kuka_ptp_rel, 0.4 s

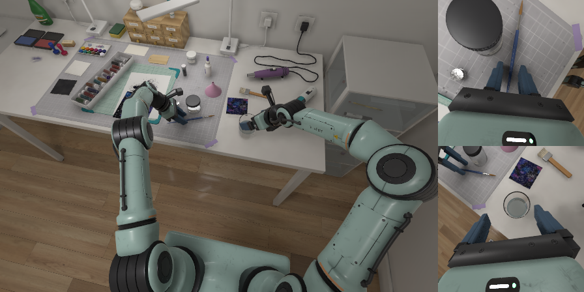R joints 11 40 30 98 134 -22 -4, 520 -18 159, 41 42 -81, 72 -70 0, 94. L joints 16 64 -16 47 31 62 74, 564 295 20, 19 -46 -87, -92 -38 0, 34. Torso joints 335. Camera 19 13 841, 47 10 -88, 20 -98 0

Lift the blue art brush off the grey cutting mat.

L: PTP_REL {A1 0.11, A2 0.28, A3 0.01, A4 -0.41, A5 0.00, A6 0.12, A7 0.03}
